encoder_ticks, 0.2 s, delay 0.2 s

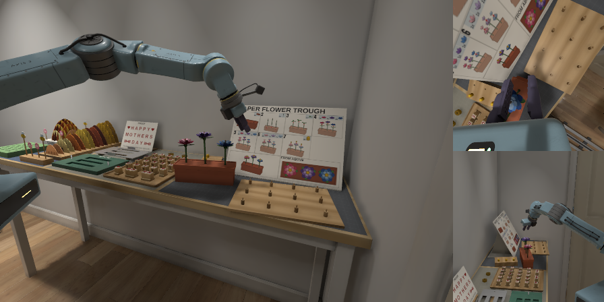R joints -27 64 -60 60 -94 -62 -16, 820 43 983, 52 2 -85, 5 -100 0, 26. Torso joints 507. Camera 538 -556 1084, 33 91 -26, 94 -34 2
1746,2780,1360,2728,975,1348,1866,26,507

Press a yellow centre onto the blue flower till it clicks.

1616,2773,1322,2781,965,1346,1926,26,507
